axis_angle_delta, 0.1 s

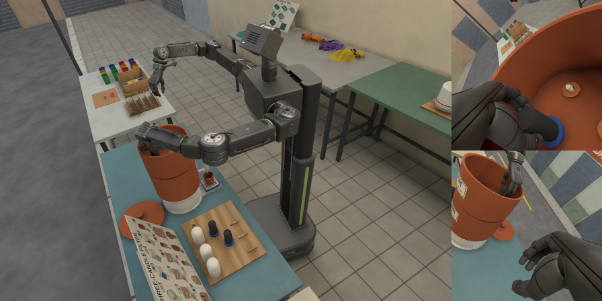R 520 -360 1185, 0 0 -100, 71 71 0, 22, tips 13 22 105, 20 57 105, 5 56 105, -8 34 56, -18 33 50. L 608 -5 1087, 0 1 -100, -28 96 1, 34, tips 12 -16 105, 20 -63 105, 5 -63 105, -8 -34 48, -18 -34 44. Base. Camera 456 964 1858, -13 -74 -66, -96 27 -11

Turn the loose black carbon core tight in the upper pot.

right position: 0.0 0.0 0.0; gripper: 2.2; thumb: 0.0 -0.1 -0.1; index: 0.0 0.0 0.0; ring: 0.0 0.0 0.0; little: 0.0 0.0 -0.1
left position: -0.2 -0.2 0.0; rotation: -0.01 0.00 1.00 35.0; gripper: 4.4; thumb: 0.0 0.5 0.0; index: 0.0 -0.6 0.0; middle: 0.0 -0.4 0.0; ring: 0.0 0.1 0.3; little: 0.0 0.0 0.2
